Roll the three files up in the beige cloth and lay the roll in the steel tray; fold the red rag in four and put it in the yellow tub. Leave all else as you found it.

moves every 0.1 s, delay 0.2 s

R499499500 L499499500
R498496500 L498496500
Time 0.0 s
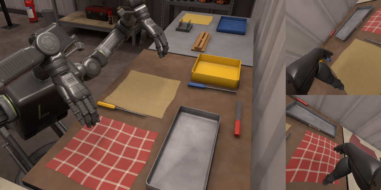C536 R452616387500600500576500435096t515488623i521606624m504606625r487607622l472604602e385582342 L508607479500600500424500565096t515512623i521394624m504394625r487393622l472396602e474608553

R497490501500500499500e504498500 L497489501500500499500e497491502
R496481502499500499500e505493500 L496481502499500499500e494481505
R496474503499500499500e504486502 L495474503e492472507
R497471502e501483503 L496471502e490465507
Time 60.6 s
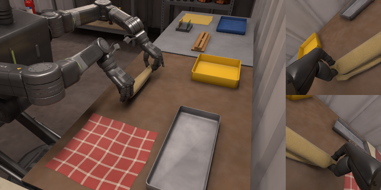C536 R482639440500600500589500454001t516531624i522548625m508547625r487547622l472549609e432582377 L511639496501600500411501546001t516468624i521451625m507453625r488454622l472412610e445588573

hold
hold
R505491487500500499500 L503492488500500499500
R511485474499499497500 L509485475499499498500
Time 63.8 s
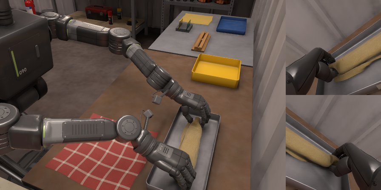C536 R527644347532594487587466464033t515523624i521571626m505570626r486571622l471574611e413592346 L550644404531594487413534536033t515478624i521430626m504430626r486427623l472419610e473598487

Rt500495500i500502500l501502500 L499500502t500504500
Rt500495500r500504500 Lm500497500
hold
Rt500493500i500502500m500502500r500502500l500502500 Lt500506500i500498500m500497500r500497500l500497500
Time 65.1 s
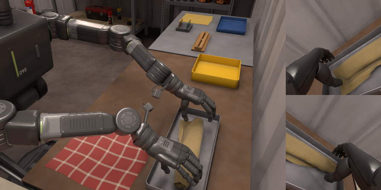C536 R526635348532594487587466464069t515503624i521587625m504587625r487588622l472589609e412588345 L549635404532594487413534536069t515497624i521413625m504413625r487412621l473414610e474593489

R480475509 L480475509
R485484507t500501500 L484485507
hold
hold
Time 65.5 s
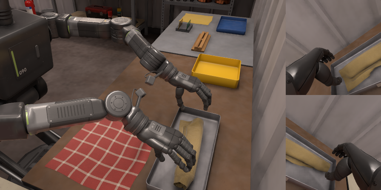C536 R520626350532594487587466464067t515505624i521587625m504587625r487588622l472589609e408583342 L543626407532594487413535536066t515494624i521413625m504413625r487412621l473414610e475588495

hold
hold
hold
R499498502 L499498502
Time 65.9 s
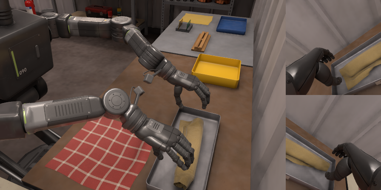C536 R520626351531594487587466464066t515506624i521587625m504587625r487588622l472589609e407582341 L543626407532594487413534536066t515494624i521413625m504413625r487412621l473414610e476588496

R499498503
hold
hold
hold
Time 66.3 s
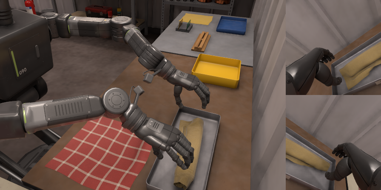C536 R519625351531594487587466464066t515506624i521587625m504587625r487588622l472589609e407582341 L543625407532594487413534536066t515494624i521413625m504413625r487412621l473414610e476588496

B502504496
B506514485
L500499502 B512528469
B518540454
B522549445
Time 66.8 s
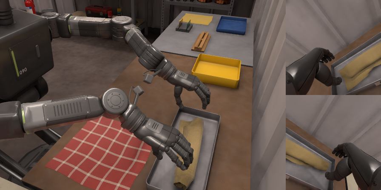C536 R518625349531594487586466461066t515506624i521587625m504587625r487588622l472589609e406582344 L543625404532594487414534539066t515494624i521413625m504413625r487412621l473414610e481588496

B523551443
B522548446
B519541453
B514531464
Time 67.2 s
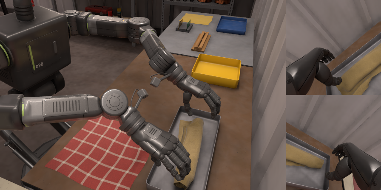C536 R516625342528594481579466448066t515506624i521587625m504587625r487588622l472589609e403582354 L550626392528594481421534552066t515494624i521413625m504413625r487412621l473414610e503588491

B508517479
hold
hold
hold
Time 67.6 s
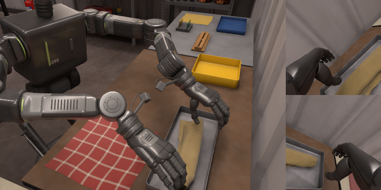C536 R514625337526594479574466441066t515506624i521587625m504587625r487588622l472589609e402582358 L552626384527594479427534559066t515494624i521413625m504413625r487412621l473414610e511588488

R500499501
hold
hold
hold
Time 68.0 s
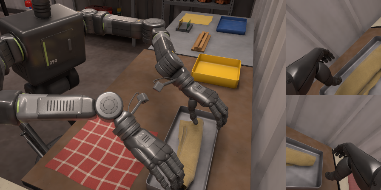C536 R513625336527594479573466441066t515506624i521587625m504587625r487588622l472589609e402582358 L551625384527594479427534559066t515494624i521413625m504413625r487412621l473414610e511588488

hold
hold
hold
hold
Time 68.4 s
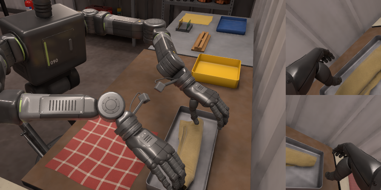C536 R513625336527594479574466441066t515506624i521587625m504587625r487588622l472589609e402582358 L551625384527594479427534559066t515494624i521413625m504413625r487412621l473414610e511588488

R491500504501499501500t500506500i500493500m500494500r500495500l500496500 L487501504501499501500t500493500i500506500m500506500r500506500l499501499
R481502506502497503500t500511500i500489500m500489500r500489500l500490500 L474503508502497503500t500488500i500511500m500511500r500511500l499507499
R469504508502496505500t500508500i500496500m500498500r500494500l500495500 L460504511503496505500t500491500i500505500m500502500r500506500l499503499
R463505510503495506500t500501500i500499500m500499500r500499500l500503499 L453505512503495506500t500499500i500501500m500501500r500501500l500497499e500498500
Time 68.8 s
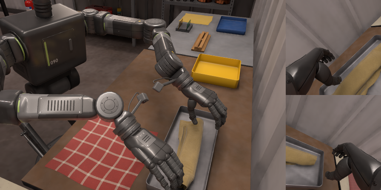C536 R511626337526594480574467442060t515509624i521584625m504584625r487585622l473586610e401582357 L548626384526594480426533558060t515491624i521416625m504416625r487416621l473416611e511588488

R460506511504495506500t500503500i500497500m500496500r500497500l500502499 L449506513503495506500t500498500i500502500m500503500r500502500l500497499e500498499
R459507511504494506500t500509499i500494499m500495499l500495499 L449507514504495506500t500490499i500507499m500505499l500504499e499499497
R459508512504494507500t500501500i500499500m500499500r500498500l500500499 L450507515504495507500t500499500i500502500m500502500r500502500l500500499e498501495
R459507512504494507500t500504500i500498500m500498500r500499500l500498500 L449506514504494507500t500496500i500502500m500502500r500501500l500503500e496501491
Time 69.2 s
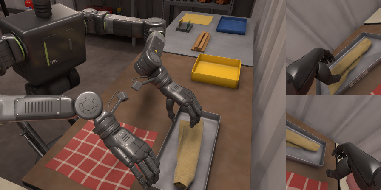C536 R494629342519597486581476447045t515517624i521577625m504577625r487578622l473582609e386582353 L527629390519597486419524554044t515482624i521423625m504422625r487422621l473418609e512588489

R460506512504495507500t500498501i500500501m500499501l500498500 L449507514504494507500t499503501i500499501m500501501e495502489
R460507512504495507500 L449507514504495507500m500501500e494503487
R460506512504494507500t500498500 L449507514504495507500t500502500i500499500e493503486
R459507512504494507500 L448507514504495507500e491505483
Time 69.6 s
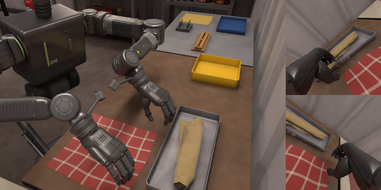C536 R478632346511599493587487452043t515518625i521576626m504576626r487577622l473579609e373581351 L507632396511599492413514548043t515482624i521424626m504424625r487423621l473421609e510588486

R461507511504494506500 L450507514504494506500e490506482
R465507510503495506500 L453507513504495506500e489507482
R475509508503496505500 L464509511503496505500e491507486
R486509505 L478511507502498503500e494502491
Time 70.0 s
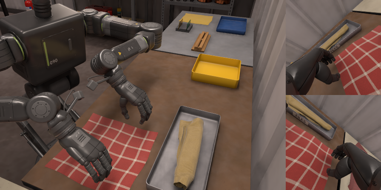C536 R461636351503600498591497459044t515517624i521576626m504576626r487577622l473579609e360582352 L486635402503600498409504542044t515483624i521424625m504424625r487423621l473421609e506590479

R494507503 L490509505501499502500e497499495
R498502502 L496503502
hold
hold
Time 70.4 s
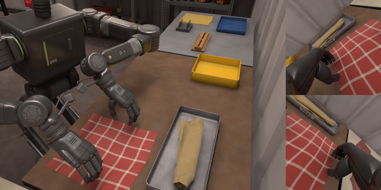C536 R458639352501600500592500460044t515517624i521576626m504576626r487577622l473579609e357583352 L480639404500600500408500540044t515483624i521424625m504424625r487423621l473421609e505591477

R498509504 L498509503
R496520507500501500500 L498520506500501499500
R496525506 L498525506
R498520504 L499520504
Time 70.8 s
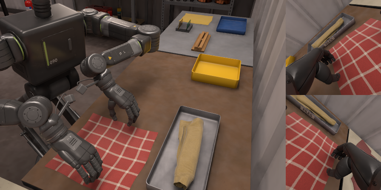C536 R457643353500600500592500460044t515517624i521576626m504576626r487577622l473579609e357584352 L479643404501600500409501540044t515483624i521424625m504424625r487423621l473421609e505593477

R499511502 L500512502
R500504502
hold
hold
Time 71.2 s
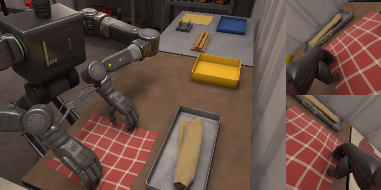C536 R457647354501600500591499459044t515518624i521576626m504576625r487577622l473579609e357586352 L479647405501600499409501541044t515482624i521424625m504424625r487423621l473421609e505596478

Rm501500500
Rt501505500i500494500m500495500r500495500l500495500 Lt500496500i500505500m500504500r500505500l500504500
hold
Ri500494500m500495500r500495500l500495500 Lm500504500r500505500l500504500
Rt501504500i500494500m500495500r500495500l500495500 Lt500496500i500505500m500504500r500505500l500504500
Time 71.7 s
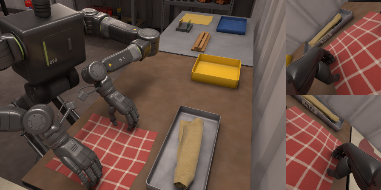C536 R457647354501600500591499459039t514519624i521572626m504573625r487573622l473575609e357586352 L479647405501600499409501541040t515482624i521427625m504427625r487426621l473424609e505596478

Rt500504500i500494500m500495500r500495500l500495500 Lm500504500r500505500l500505500
Rt500505500i500493499m500495500r500495500l500495500 Lt500496500i500505500m500504500r500505500l500505500
Ri500493499m500495500r500495500l500495500 Lt500495500i500505500m500504500r500505500l500505500
Rt501505500i500494500m500495500r500495500l500495500 Li500505500m500504500r500505500l500505500
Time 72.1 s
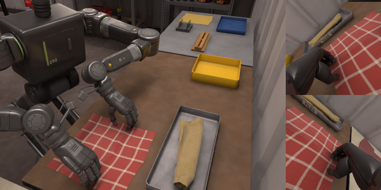C536 R457647354501600500591499459031t514520624i521566626m504567625r487567622l472569609e357586352 L479647405501600499409501541035t515481624i521431625m504431625r487432621l472430609e505596478

Rt501506500i500496500m500495500r500495500l500495500 Lt500495500i500505500m500504500r500505500l500505500
Rt501506500i500496500m500495500r500494500l500495500 Lt500495500i500505500m500504501r500505500l500505500
Rt501507500i500495500m500495500r500494500l500495500 L501503501t500494500i500505500m500504501r500505500l500505500
Rt501502500i500495500m500495500r500494500l500495500 Lt500494500i500506500m500505500r500505500l500505500
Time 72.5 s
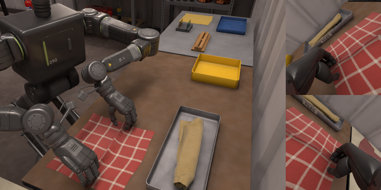C536 R456647354500600500591500459022t514523625i521559625m504561625r487561622l472563609e357586352 L479647405501600499409501541027t515479624i521437626m504436625r487439621l472436609e505596478

Ri500495500m500495500r500494500l500495500 Lt500494500i500506500m500505500r500505500l500506500
Ri500495500m500495500r500494500l500495500 Lt501493500i500506500m500505500r500505500l500506500
Ri500495500m500495500r500494500l500495500 Lt501493500i500506500m500505500r500505500l500506500
Ri500495499m500495500r500494500l501495500 Lt501492500i500507500m500505500r500505500l500506500
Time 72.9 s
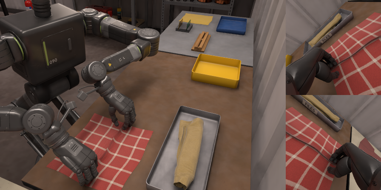C536 R457647354500600500591500459016t515523625i521554626m504555625r487554622l472557609e357586352 L479647405501600499409501541018t514475625i521443626m504442625r487444622l472442609e505596478

Ri500495499m500495500l501495500 Lt500492500i500507499m500505500r500505500l501506500
Rt501505500i500498500m500497500l500496500 Lt500497499i500507498m500505500r500505500
Rt501517497i499495498m500498499 Lm500505500
Rt503529492i499488495m501495497 Lt501496499i500501500
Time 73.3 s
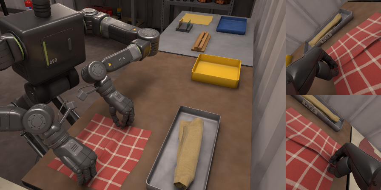C536 R457647354501600500591500459010t515524625i521548625m504549625r487547622l472550609e357586352 L479647405501600499409501541004t514469625i521451625m504448626r487451622l472450610e505596478

Rt504536486i498485492m501492495 Lt502484496i499505498m500502498
Lt503473491i499510495m500503497
Ri495488494m501493497 Lt504467486i498514493m501506496
Rt505529488i497486493
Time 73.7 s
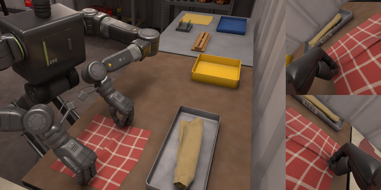C536 R457648354501600500591500459000t514534623i522545624m504547624r487547622l472549609e357586352 L479647405501600499409501541000t516464624i521456624m504450624r487453622l473451609e505596478

Rm500492497 Lt503471487
Lm500509496
Rt505529487i498485492m500491496 Li497514493
Lt504471486
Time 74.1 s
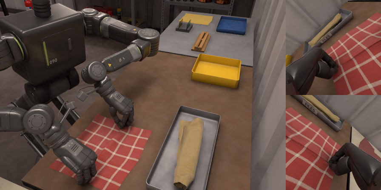C536 R457648354501600500591499459000t514535623i520546624m503546624r487547622l472549609e357586352 L479647405501600499409501541000t515461624i522454624m504450625r487453622l473451609e505596478

Rt505529487 Li497515492
Rm502493496
R499498500 L501498502
R499491500 L501491502
R499485500 L501485502
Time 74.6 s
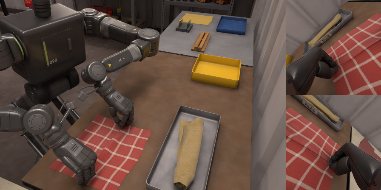C536 R457648354501600500591499460000t514536623i521546624m503545624r487547622l472549609e357586352 L479647405501600499409501541000t515461623i521455624m503450625r487453622l473451609e505596478

R499481501 L500482502m502509496e501488500
R499485502 L499486502
R500491501
L500498501
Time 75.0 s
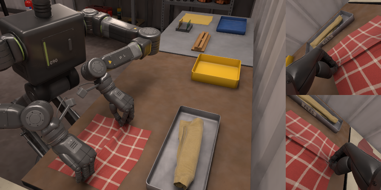C536 R456642354501600500591500459000t514537623i521547624m503545624r487547622l472549609e356584352 L479642405501600500409501541000t515460623i521454624m503450625r487453622l473451609e505592478

hold
hold
hold
hold
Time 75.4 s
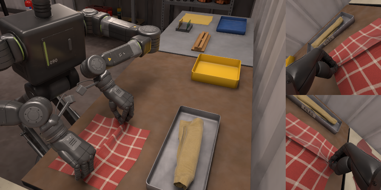C536 R457641354500600500591500459000t514537623i521547624m503545624r487547622l472549609e356584352 L479641405501600500409501541000t515460623i521454624m503450625r487453622l473451609e505592478

L500499502
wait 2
R501497501 L501498501
R508488498 L508489498
R517477494499500499500 L517477494499500499500
R526465491 L526466490
R530459489499500498500e525484499 L530459488499500499500
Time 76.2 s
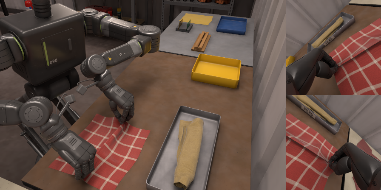C536 R458639353501600500591499459000t514537623i521547624m503545624r487547622l472549609e359583352 L481639404501600500409501541000t515460623i521454624m503450625r487453622l473451609e506590478

R532456488499500498500e528481501 L532456487499500498500e501474503
R532456488499500498500 L532456486e499474502
R532456488499500497500 L531456487498500497500e497477500
R527466490499500497500 L526466489e497484499
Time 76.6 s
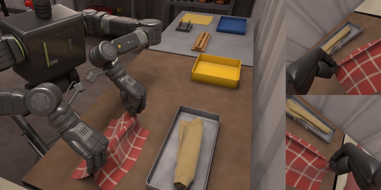C536 R471623348503600499591497459000t514537623i521547624m503545624r487547622l472549609e370576352 L494623398503600499409504541000t515460623i521454624m503450626r487453622l473451609e506580480

R509493498499500497500 L508493497498500498500e499496499
R488521507499500498500 L488521506498500498500
R471533513499500498500 L472533513
R465527516499500497500 L464528516499500498500
